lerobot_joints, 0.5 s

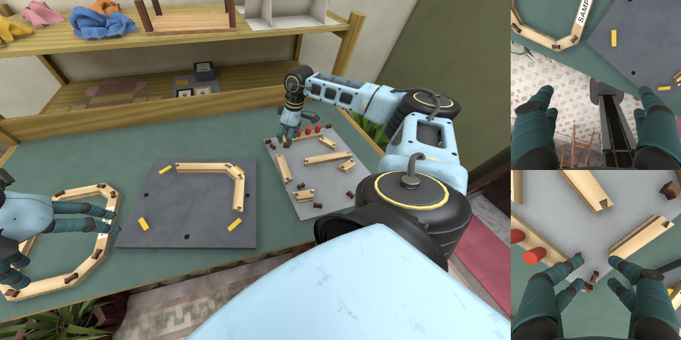R joints 67 80 -71 90 -94 86 77, 449 -478 958, 0 1 -100, -39 92 1, 34, tips 19 -25 131, 19 25 131, -19 25 131, -19 -25 131. L joints 104 49 -86 120 -74 98 -18, 384 146 1107, 0 0 -100, 0 -100 0, 112, tips 19 66 131, 19 -66 131, -19 -66 131, -19 66 131. Torso joints 738. Base. Head -39 52. Camera 112 -48 1431, 48 -39 -79, -62 -78 0
{"right_j1.pos": 66.7, "right_j2.pos": 79.5, "right_j3.pos": -71.3, "right_j4.pos": 89.5, "right_j5.pos": -93.7, "right_j6.pos": 85.7, "right_j7.pos": 76.7, "right_grip.pos": 30, "right_thumb_x.pos": 18.6, "right_thumb_y.pos": -25.1, "right_thumb_z.pos": 130.7, "right_index_x.pos": 18.6, "right_index_y.pos": 24.8, "right_index_z.pos": 131.0, "right_middle_x.pos": -18.6, "right_middle_y.pos": 25.0, "right_middle_z.pos": 131.0, "right_ring_x.pos": -18.6, "right_ring_y.pos": -25.4, "right_ring_z.pos": 130.8, "left_j1.pos": 104.3, "left_j2.pos": 49.1, "left_j3.pos": -86.0, "left_j4.pos": 120.0, "left_j5.pos": -74.3, "left_j6.pos": 98.0, "left_j7.pos": -17.6, "left_grip.pos": 100, "left_thumb_x.pos": 18.6, "left_thumb_y.pos": 66.1, "left_thumb_z.pos": 131.0, "left_index_x.pos": 18.6, "left_index_y.pos": -66.1, "left_index_z.pos": 131.1, "left_middle_x.pos": -18.6, "left_middle_y.pos": -66.1, "left_middle_z.pos": 131.1, "left_ring_x.pos": -18.6, "left_ring_y.pos": 66.1, "left_ring_z.pos": 131.0, "t1.pos": 737.9, "forward.pos": 0.0, "left.pos": 0.0, "turn_left.pos": 0.0, "pan.pos": -38.6, "tilt.pos": 51.7}

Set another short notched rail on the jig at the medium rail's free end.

{"right_j1.pos": 62.9, "right_j2.pos": 88.0, "right_j3.pos": -70.7, "right_j4.pos": 74.2, "right_j5.pos": -88.7, "right_j6.pos": 82.4, "right_j7.pos": 65.4, "right_grip.pos": 30, "right_thumb_x.pos": 18.6, "right_thumb_y.pos": -25.1, "right_thumb_z.pos": 130.7, "right_index_x.pos": 18.6, "right_index_y.pos": 24.9, "right_index_z.pos": 131.0, "right_middle_x.pos": -18.6, "right_middle_y.pos": 24.6, "right_middle_z.pos": 130.9, "right_ring_x.pos": -18.6, "right_ring_y.pos": -25.6, "right_ring_z.pos": 130.8, "left_j1.pos": 104.3, "left_j2.pos": 49.0, "left_j3.pos": -86.0, "left_j4.pos": 119.9, "left_j5.pos": -74.4, "left_j6.pos": 98.0, "left_j7.pos": -17.7, "left_grip.pos": 100, "left_thumb_x.pos": 18.6, "left_thumb_y.pos": 66.1, "left_thumb_z.pos": 131.0, "left_index_x.pos": 18.6, "left_index_y.pos": -66.1, "left_index_z.pos": 131.1, "left_middle_x.pos": -18.6, "left_middle_y.pos": -66.1, "left_middle_z.pos": 131.1, "left_ring_x.pos": -18.6, "left_ring_y.pos": 66.1, "left_ring_z.pos": 131.0, "t1.pos": 737.9, "forward.pos": 0.1, "left.pos": 0.1, "turn_left.pos": 0.0, "pan.pos": -38.6, "tilt.pos": 51.7}
